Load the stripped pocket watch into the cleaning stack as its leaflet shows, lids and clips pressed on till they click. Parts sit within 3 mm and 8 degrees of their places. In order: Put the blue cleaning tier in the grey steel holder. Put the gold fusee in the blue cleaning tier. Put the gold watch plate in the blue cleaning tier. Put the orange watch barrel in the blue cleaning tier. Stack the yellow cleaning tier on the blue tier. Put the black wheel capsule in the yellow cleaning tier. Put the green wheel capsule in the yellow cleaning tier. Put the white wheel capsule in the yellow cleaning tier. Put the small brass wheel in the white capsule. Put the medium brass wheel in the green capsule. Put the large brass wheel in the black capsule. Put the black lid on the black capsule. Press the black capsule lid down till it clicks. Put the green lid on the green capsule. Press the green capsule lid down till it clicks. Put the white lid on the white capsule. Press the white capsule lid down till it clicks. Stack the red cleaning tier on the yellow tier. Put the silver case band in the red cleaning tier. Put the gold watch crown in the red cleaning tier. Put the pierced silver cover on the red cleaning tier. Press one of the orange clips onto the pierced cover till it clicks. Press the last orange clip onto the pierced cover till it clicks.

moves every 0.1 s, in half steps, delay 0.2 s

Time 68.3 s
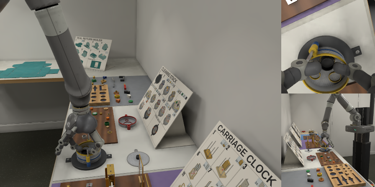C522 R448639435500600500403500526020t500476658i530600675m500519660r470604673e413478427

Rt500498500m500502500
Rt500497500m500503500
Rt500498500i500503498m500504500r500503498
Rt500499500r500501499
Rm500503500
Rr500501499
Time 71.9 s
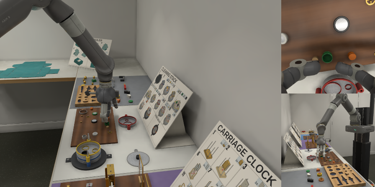C522 R460640507500600500505500600026t500474658i530621660m500523661r470622659e403496477

R501516498
R501530498
R500532500
R500524500
R498512499
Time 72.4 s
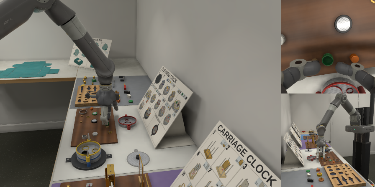C522 R460645507500600500505500600026t500474658i530625657m500523661r470622659e406499478

R498504499
hold
hold
Rt500505500m500494499r500503497
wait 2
Rt500503500m500495500r500503497
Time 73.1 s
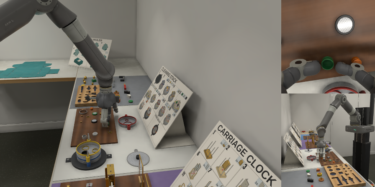C522 R460647507500600500505500600022t500476658i530625657m500521660r470622660e406500478

Rt500498500m500500501
Rt500500499i500499501m500497499r500502498
Rt500502498i500495504m500495497r500498501
Rt500504498i500491507m500494497r500495504
R500492494500502500500i500492507r500493505
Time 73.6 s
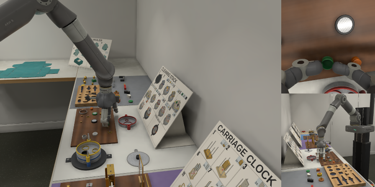C522 R460647507500600500505500600016t500478658i530624657m500517660r470621661e406500478

R498478487500506500500i500492506r500495504
R493464465500512500500i500492506r500497502
R486456436500520500500i500492506r500499501
R483456412502526501500i500492505
R480458402500530503500r500498501
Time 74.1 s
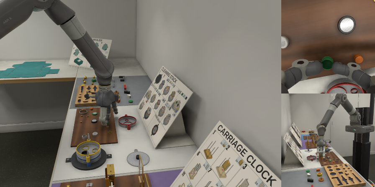C522 R459641501500600500512500599016t500478658i530612667m500517660r470609669e403492473

R479458401499530502500i500497502
R478458403499530502500i500496502
R479458401499532502500i500495502r500496502
R480458399499532502500i500498501r500495503e472458458
R479462398499530502500i500497502r500495503
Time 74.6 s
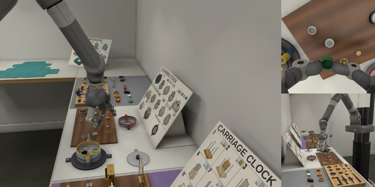C522 R453629475500600501540499592016t500478658i530604672m500517660r470607671e398477458

R477466400499530502500i500495502r500496502
R483496412499528502500i500497502
R489544438499524502500
R495570469497516500500i500498500r500497501
R499562489497508500500i500500499
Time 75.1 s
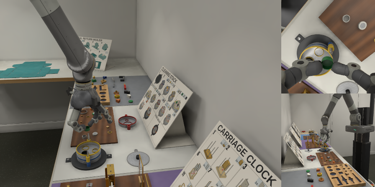C522 R447624449500600501564499577016t500478658i530599675m500517660r470600674e397472448

R498536496
R497512500i500498501r500496501
R500502500
hold
hold
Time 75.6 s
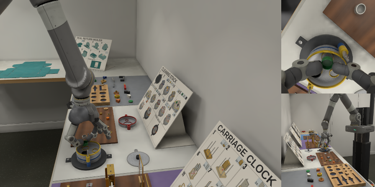C522 R447635446500600500568500573016t500478658i530597675m500517660r470596676e404477449

R500508500
R500516500
R502518501
R500514503
hold
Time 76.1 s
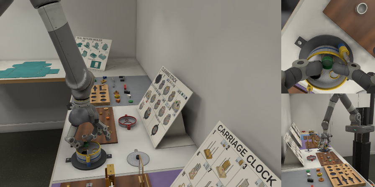C522 R447638446500600500568500573016t500478658i530595676m500517660r470594676e406479449

hold
Rt500503499m500496499
Rt500501500m500498500
Rt500499500m500501500
Rt500498500m500502500
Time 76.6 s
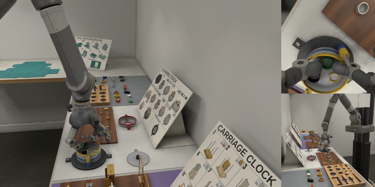C522 R447639446500600500568500573016t500478658i530595676m500517660r470594676e407479449

Rm500503500
hold
Ri500502499m500503500r500502499
hold
R500500500m500503500
R500492500
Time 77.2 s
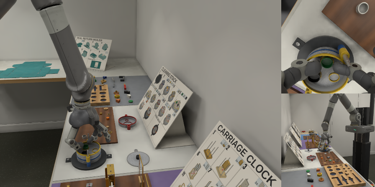C522 R447639446500600500568500573020t500476658i530596676m500520659r470595675e407479449

R500484500
R498486499i500512494r500512494
Rt500501500i500517490m500499500r500516491
Ri500516490r500521488
Ri500515489r500514491
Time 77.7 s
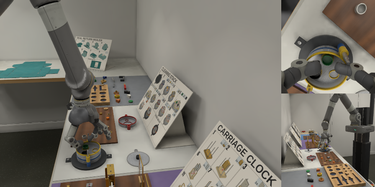C522 R447636446500600500568500573022t500476658i530605671m500522660r470604671e405478449

R500496500i500513490r500511492
R500476500r500508494
R499454504500496500500i500506495
R492442525500480500500
R484446550500462500500r500502498
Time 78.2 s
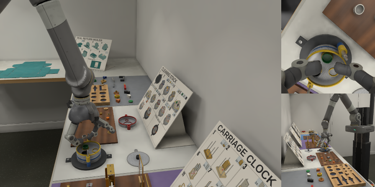C522 R447631447500600500567500574021t500477658i530623658m500521660r470623658e401474449

R479488574499450502500i500501499r500501499
R474534590499446502500e504522545
R472558595499446502500
R473558587500448500500
R479550558501462498500
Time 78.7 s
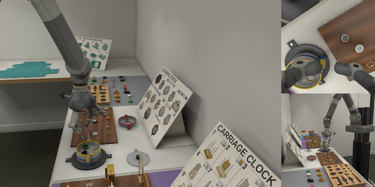C522 R441632467499600499528501596021t500477658i530624657m500521660r470625657e396475457

R490540531503480500500
R498522512503492500500
hold
hold
R498500499500500500500
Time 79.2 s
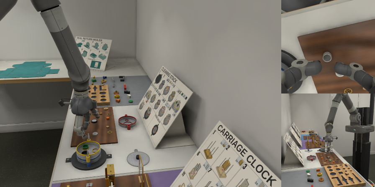C522 R438640476500600500509500600021t500477658i530624657m500521660r470625657e400481462

R500500500
R500508500
R501524498
R501532498
R501528498
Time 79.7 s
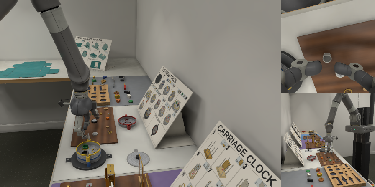C522 R438643475500600500508500600021t500477658i530624657m500521660r470625657e402483462

R500518500
R499508502
hold
hold
hold
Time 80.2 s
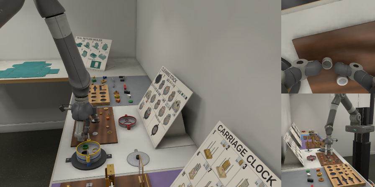C522 R438647476500600500508500600021t500477658i530624657m500521660r470625657e405486463

Rt500505500m500496501
hold
Rm500495500
Rt500504500m500495500
Rt500503500m500495500
Rt500500499i500499501m500498499r500499501
Rt500501498i500495504m500495497r500494505
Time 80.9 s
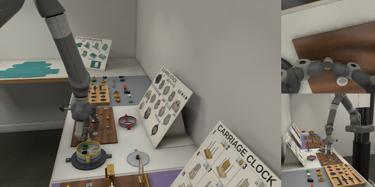C522 R438647476500600500509500600012t500481658i530624657m500516661r470625657e405485463

Rt500502497i500493506m500494496r500493506
R501488498t500504498i500492506m500493497r500493506
R501468498i500492506m500494497r500492506
R501438496500498500500i500492506r500492506
R504406493500494500500i500492505r500492506
